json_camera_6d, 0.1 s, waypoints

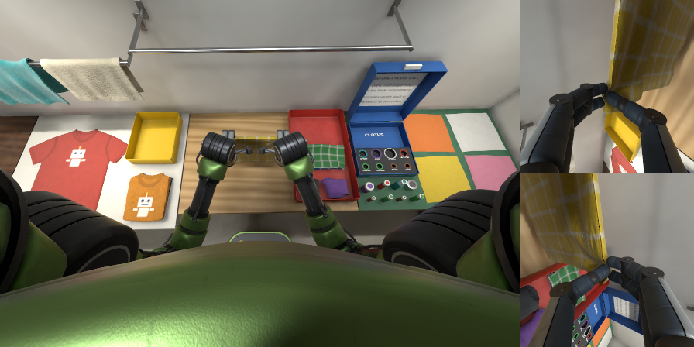R 80 -133 778, -1 -56 83, 0 -83 -56, 0, tips 0 -5 142, 12 8 145, -12 8 145. L -112 -132 779, -1 -55 83, 0 83 55, 0, tips 0 7 142, 12 -8 144, -12 -9 145. Base. Head 0 69. Camera 1015, 0 -36 -93
{"right": {"position": [0.080, -0.133, 0.778], "rotation": [-1.000, 0.001, -0.005, 0.002, -0.831, -0.557], "gripper": 0.000, "thumb": [0.000, -0.005, 0.142], "index": [0.012, 0.008, 0.145], "middle": [-0.012, 0.008, 0.145]}, "left": {"position": [-0.112, -0.132, 0.779], "rotation": [1.000, -0.005, 0.003, 0.003, 0.833, 0.553], "gripper": 0.000, "thumb": [0.000, 0.007, 0.142], "index": [0.012, -0.008, 0.144], "middle": [-0.012, -0.009, 0.145]}, "base": [0.000, 0.000, 0.000], "head": [0.001, 1.199]}

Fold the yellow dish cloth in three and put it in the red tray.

{"right": {"position": [0.082, -0.132, 0.779], "rotation": [-1.000, -0.002, -0.004, 0.004, -0.836, -0.549], "gripper": 0.000, "thumb": [0.000, 0.006, 0.137], "index": [0.012, -0.003, 0.141], "middle": [-0.012, -0.003, 0.140]}, "left": {"position": [-0.112, -0.131, 0.779], "rotation": [1.000, -0.006, 0.003, 0.003, 0.840, 0.543], "gripper": 0.000, "thumb": [0.000, -0.003, 0.137], "index": [0.012, 0.001, 0.140], "middle": [-0.012, 0.002, 0.140]}, "base": [0.000, 0.000, 0.001], "head": [0.002, 1.197]}
